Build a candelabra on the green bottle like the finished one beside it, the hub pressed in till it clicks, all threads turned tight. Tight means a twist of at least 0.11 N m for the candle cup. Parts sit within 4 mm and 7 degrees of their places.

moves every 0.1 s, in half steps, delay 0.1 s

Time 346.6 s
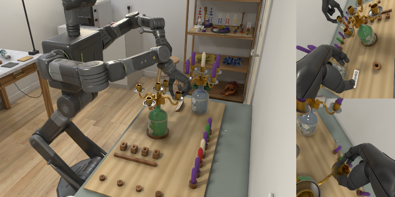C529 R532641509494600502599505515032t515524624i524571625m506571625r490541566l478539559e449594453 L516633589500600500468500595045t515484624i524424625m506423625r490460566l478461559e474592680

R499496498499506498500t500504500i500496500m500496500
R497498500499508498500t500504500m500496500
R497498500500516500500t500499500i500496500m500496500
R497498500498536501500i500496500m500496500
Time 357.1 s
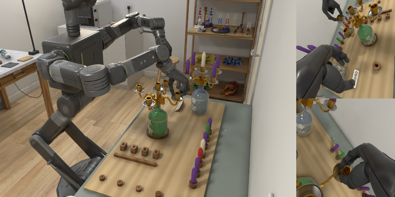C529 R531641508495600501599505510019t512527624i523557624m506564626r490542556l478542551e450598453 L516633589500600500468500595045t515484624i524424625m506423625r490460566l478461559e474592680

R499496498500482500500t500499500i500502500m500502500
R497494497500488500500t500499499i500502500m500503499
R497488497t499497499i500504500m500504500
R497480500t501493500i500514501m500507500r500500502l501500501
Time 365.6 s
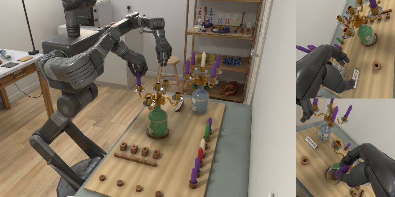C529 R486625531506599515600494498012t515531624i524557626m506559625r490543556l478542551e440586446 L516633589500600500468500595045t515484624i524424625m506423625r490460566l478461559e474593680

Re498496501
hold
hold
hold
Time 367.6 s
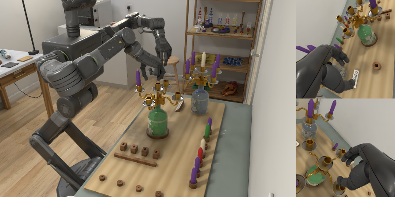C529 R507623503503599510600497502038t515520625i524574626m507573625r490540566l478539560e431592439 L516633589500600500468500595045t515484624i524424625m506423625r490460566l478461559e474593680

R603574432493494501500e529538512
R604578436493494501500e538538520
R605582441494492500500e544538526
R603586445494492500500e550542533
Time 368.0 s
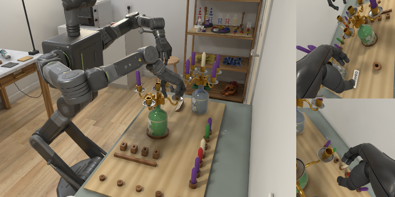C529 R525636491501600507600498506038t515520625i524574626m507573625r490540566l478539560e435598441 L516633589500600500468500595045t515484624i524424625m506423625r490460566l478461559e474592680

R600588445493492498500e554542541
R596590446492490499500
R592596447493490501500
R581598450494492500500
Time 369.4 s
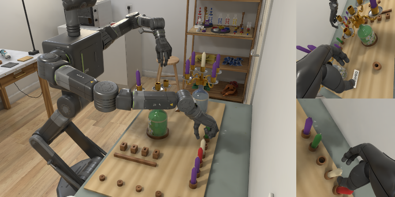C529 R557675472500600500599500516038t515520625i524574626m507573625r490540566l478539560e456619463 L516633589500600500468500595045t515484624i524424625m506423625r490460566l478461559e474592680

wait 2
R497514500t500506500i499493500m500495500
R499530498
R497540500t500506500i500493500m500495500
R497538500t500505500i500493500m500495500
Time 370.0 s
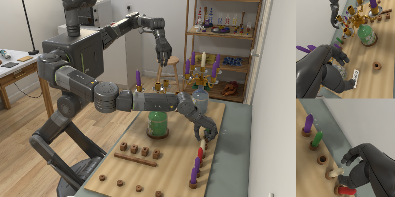C529 R557679472500600500599500516028t515525625i523567626m507569625r490540566l478539560e457620463 L516633589500600500468500595045t515484624i524424625m506423625r490460566l478461559e474592680

R497530500502502499500t500505500i500493500m500495500
R497520497t500505500i500493500m500495500
Rt500505500i500493500m500495500
Rt500505500i500493499m500495500
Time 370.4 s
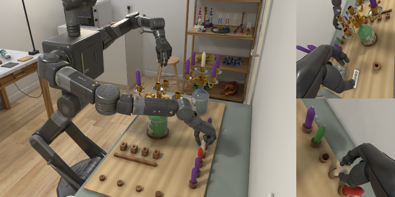C529 R557685472500600500599500515015t515531625i524559626m507563625r490540566l478539560e457624465 L516633589500600500468500595045t515484624i524424625m506423625r490460566l478461559e474592680

R497498500t500503499i500497499m500499500
Rt501509497i499497498m499498498r500500499l501500499
Rt501514495i499496498m499496497r500500497l501500497
Rt501514495i498494497m500494497
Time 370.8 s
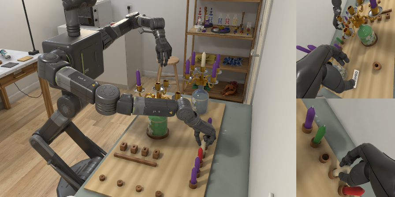C529 R557685472500600500599500515012t515533624i524557625m506563625r490540565l479539559e457624465 L516633589500600500468500595045t515484624i524424625m506423625r490460566l478461559e474592680

Rt501512496m500493497r500500497l501500497
Ri498493498r500500497l501500497
R497488500
R497476500r500500497l500500498
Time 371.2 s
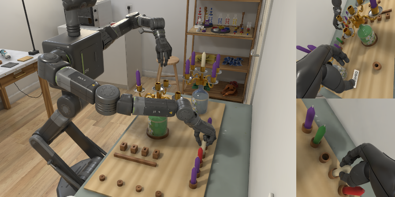C529 R557684472500600500599500515011t515533624i524557625m506563625r490540561l479539555e457624465 L516633589500600500468500595045t515484624i524424625m506423625r490460566l478461559e474592680

R499464498i499494498l500500498e501476492
R494454500500498500500r500501497l500500498
R482432507
R468410518l500501499
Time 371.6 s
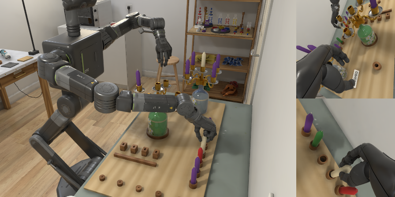C529 R556675473500600500599500516011t515533624i524557626m506563625r490541558l479539553e455619461 L516633589500600500468500595045t515484624i524424625m506423625r490460566l478461559e474592680

R449392526500498500500
R432384538500496500500r499501499l500501499e456438440
R426380543e454434447
R426380546501498502500e460436460
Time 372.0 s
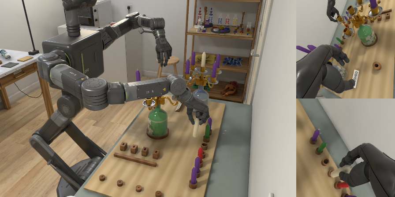C529 R547656478501600500599499517011t515533624i524557626m506563625r490541557l479540552e449611452 L516633589500600500468500595045t515484624i524424625m506423625r490460566l478461559e474593680

R426378549501498502500t502512497r500501499l500501499
R427378553
R428382557
R429388565e485436498
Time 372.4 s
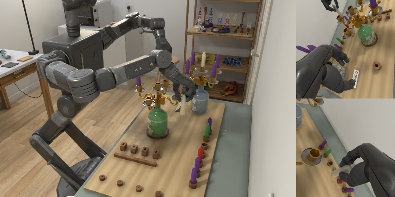C529 R531630490501600500598499518011t515533624i524557626m506562625r490542556l478541551e441596445 L516633589500600500468500595045t515484624i524424625m506423625r490460566l478461559e474593680

R427396574501502502500
R425406587
R427432598500502503500
R432454604500502503500
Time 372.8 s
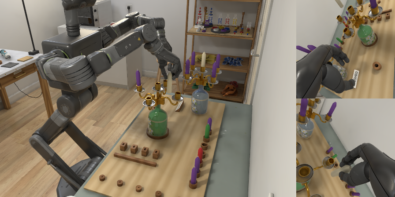C529 R517612506501600500599499517011t515533624i524557626m506562625r490542556l478541551e440584447 L516633589500600500468500595045t515484624i524424625m506423625r490460566l478461559e474592680

R447484586
R463500561500502500500
R481506530
hold
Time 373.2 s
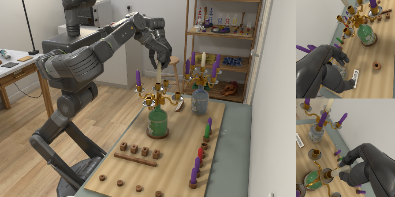C529 R509611520500600500599500515011t515533624i524557626m506562625r490542556l478541551e443581451 L516633589500600500468500595045t515484624i524424625m506423625r490460566l478461559e474592680

hold
hold
hold
R497498500
R494502500500500497500
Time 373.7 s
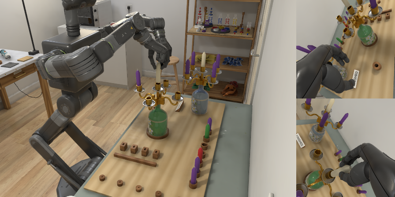C529 R509611520500600500599500515011t515533624i524557626m506562625r490542556l478541551e443581451 L516633589500600500468500595045t515484624i524424625m506423625r490460566l478461559e474592680

R494504500
R493504498500500494500e493498495
R496504498e493498495
R496504498
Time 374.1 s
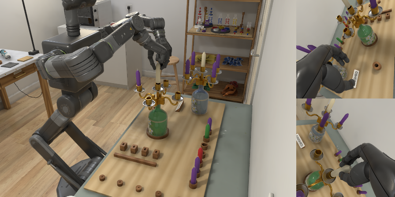C529 R508612520503600500599497515011t515533624i524557626m506562625r490542556l478541551e442581450 L516633589500600500468500595045t515484624i524424625m506423625r490460566l478461559e474592680

R497504500
R499504498
R497508497
R497510497
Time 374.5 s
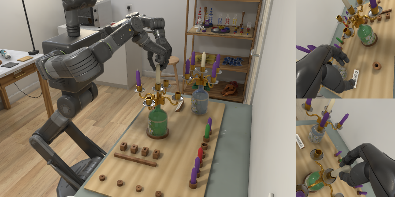C529 R508614520503600500599497515011t515533624i524557626m506562625r490542556l478541551e442582450 L516633589500600500468500595045t515484624i524424625m506423625r490460566l478461559e474593680

R497510497
R499508498
R499508498
R497510500
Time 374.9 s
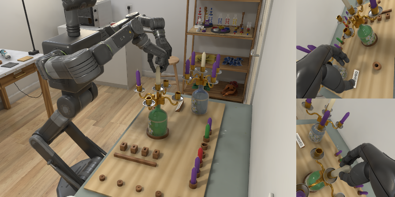C529 R508616520503600500599497515011t515533624i524557626m506562625r490542556l478541551e442583449 L516633589500600500468500595045t515484624i524424625m506423625r490460566l478461559e474593680

R496510498
R497508497
R497506497
hold
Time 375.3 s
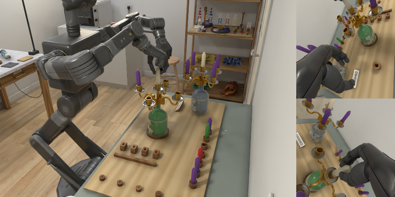C529 R508618520503600500599497515011t515533624i524557626m506562625r490542556l478541551e442584449 L516633589500600500468500595045t515484624i524424625m506423625r490460566l478461559e474593680

hold
hold
Rt501507498i499496499m500496499
R497496500t500501500i500499500m500499500
Rt500499500i500501500m500501500
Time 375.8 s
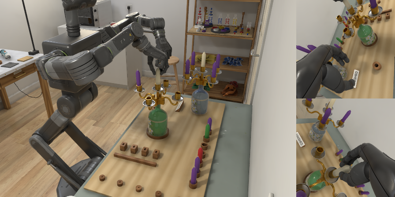C529 R508618520503600500599497515012t515533624i524557626m506563625r490542556l478541551e442584449 L516633589500600500468500595045t515484624i524424625m506423625r490460566l478461559e474593680

R499494498t500499500i500502500m500501500
R499486498t500498500i500502500m500502500
R497474497t500498500i500503500m500503500
R496460498t500493500i500510500m500507500r500499502l500499502
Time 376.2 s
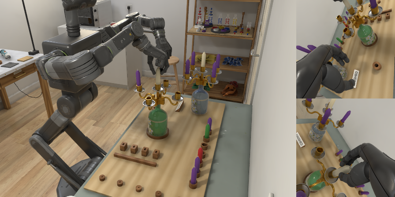C529 R508617520503600500599497515017t514530625i524559626m506565625r490542556l478541551e442583449 L516633589500600500468500595045t515484624i524424625m506423625r490460566l478461559e474593680

R499452493t501490500i500514500m500510500r500499504l500499503
R511460461m500507500l501497504
R522476425m500502500r500499506l501499505e469502474
R533510389t500499500
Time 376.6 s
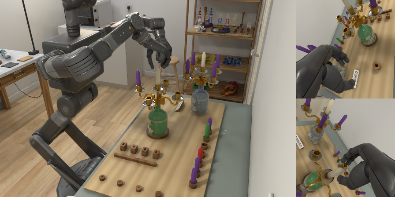C529 R510609516503600500599497515037t515521625i524573626m506574625r490541560l478539555e439581448 L516633589500600500468500595045t515484624i524424625m506423625r490460566l478461559e474593680

R541542374500498500500r500500504l500500503
R544572374498500501500r500500502
R546588383498502501500r500500502l500500502
R547598393500504500500
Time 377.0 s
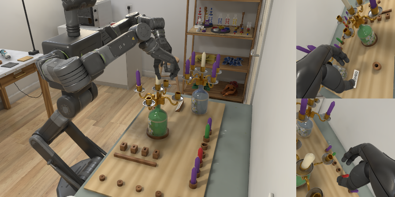C529 R518618492502600500599498516038t515520625i524573626m506573625r490540565l478539558e433591440 L516633588500600500468500595045t515484624i524424625m506423625r490460566l478461559e474593680

R547600398500506500500e491550487
R548602403500506500500
R551604403500508500500
R552606404500510500500
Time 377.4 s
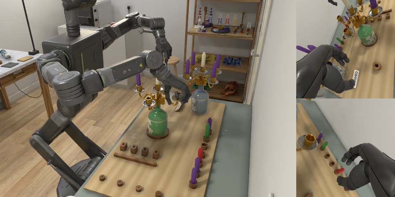C529 R529639472501600500599499512038t515520625i524573626m506573625r490540566l478539559e433602439 L516633589500600500468500595045t515484624i524424625m506423625r490460566l478461559e474592680

R555602405500512500500
R558600405500512500500
R557596408499514498500
R546584425499512498500e546536537
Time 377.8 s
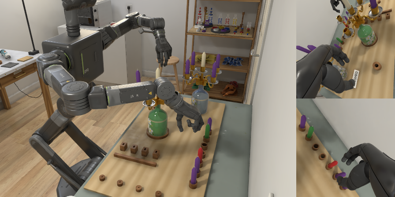C529 R540660453500600500600500504038t515520625i524573626m506573625r490540566l478539559e439612444 L516633589500600500468500595045t515484624i524424625m506423625r490460566l478461559e474592680

R535570446499510498500
R519548473499506498500
R506534492
R500514500
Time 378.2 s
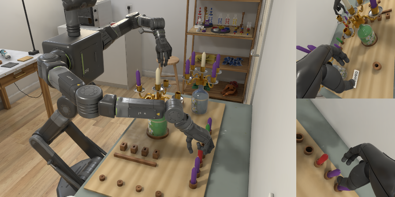C529 R546673443500600500600500499038t515520625i524573626m506573625r490540566l478539559e445617449 L516633589500600500468500595045t515484624i524424625m506423625r490460566l478461559e474593680

hold
hold
hold
R500514500t500506500i500493500m500495500
R499530498503502500500
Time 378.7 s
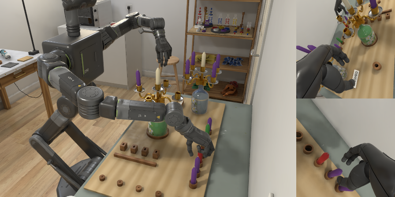C529 R546675443500600499600500498037t515521625i524573626m506573625r490540566l478539559e445618449 L516633589500600500468500595045t515484624i524424625m506423625r490460566l478461559e474593680

R499542498t500506500i500493500m500495500
R499540498t500505500i500493500m500495500
R500530500t500505500i500493500m500495500
R499518498t500505500i500493500m500495500
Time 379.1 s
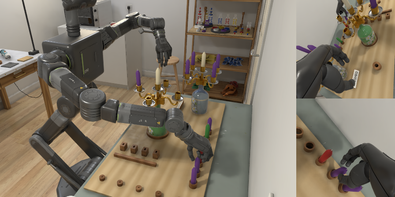C529 R546683443500600501600500498021t515528625i524563626m506566625r490540566l478539559e446622451 L516633589500600500468500595045t515484624i524424625m506423625r490460566l478461559e474593680

R497508500t500505500i500493500m500495500
Rt500503500i500493499m500495500
Rt500503499i499497499m500499500
Rt500509497i498497498m500498498r500500499l501500499
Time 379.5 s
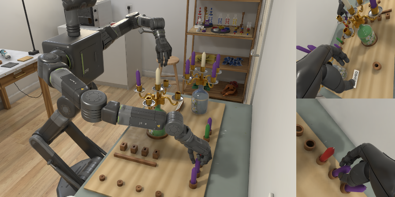C529 R546685443500600501600500498014t515530625i525557626m506561626r490540566l478539559e446623452 L516633589500600500468500595045t515484624i524424625m506423625r490460566l478461559e474593680

Rt501515495i498495497m500496497r500500497l501500497
Ri499493497m500495497
Rm500494498r500500497l501500497
R498496501r500500497l501500498
